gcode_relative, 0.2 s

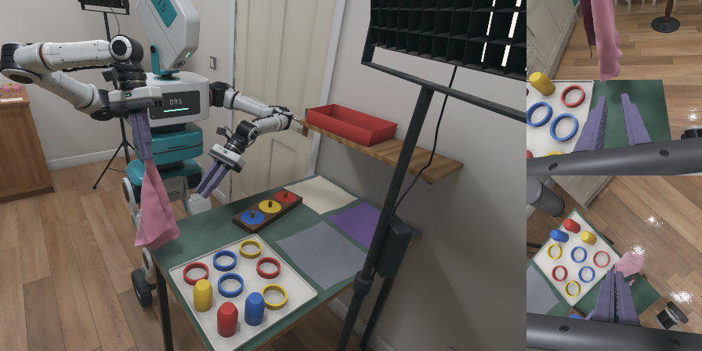R 509 -228 371, 33 -3 -94, -76 -60 -25, 2. L 475 -55 184, 13 -73 -67, -98 -18 0, 24. Base. Camera 1251 -425 723, -69 55 -48, 59 80 8

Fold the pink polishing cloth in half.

T1 G91 G1 X0.0 Y0.0 Z0.0 A0.0 B0.0 C0.0 S0.0
